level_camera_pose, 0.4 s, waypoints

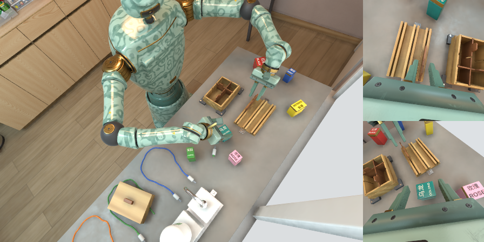R 60 773 330, 63 69 35, 47 1 -88, 73. L 220 792 496, -36 84 -41, -75 0 66, 28. Base. Camera 870, -15 89 44, 99 17 0
R515693333563569535547501412073 L555698374464584459425500566028 B500500500

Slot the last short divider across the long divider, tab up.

L555706374464584459425500566028
